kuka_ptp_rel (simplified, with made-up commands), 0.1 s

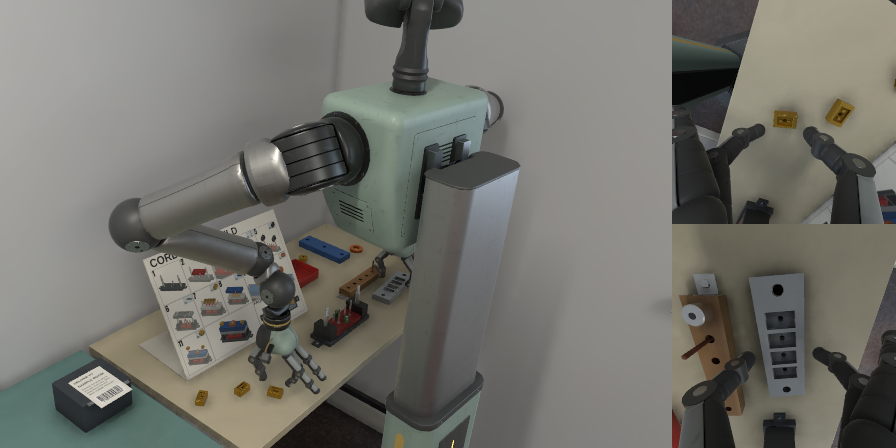R joints 66 72 -121 104 -39 -18 -76, 312 -426 43, -2 0 -100, -98 -21 2, 66, tips 0 -42 145, 23 102 129, 0 41 147, -23 102 129. L joints 60 35 -124 122 -54 -46 16, 205 155 53, -2 -1 -100, 89 46 -3, 44, tips 0 32 145, 23 -101 130, 0 -30 147, -23 -102 129. Torso joints 924. Base. Camera -629 968 1018, 58 -68 -44, -73 -68 8

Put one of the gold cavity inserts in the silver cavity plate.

R: PTP_REL {A1 -0.87, A2 -0.83, A3 -0.10, A4 -1.10, A5 0.99, A6 0.17, A7 -0.17}
R: GRIP(55.1)
R: SET_thumb({thumb_x 0.0, thumb_y 3.6, thumb_z 0.0})
R: SET_middle({middle_x 0.0, middle_y -3.6, middle_z 0.0})
L: GRIP(43.9)
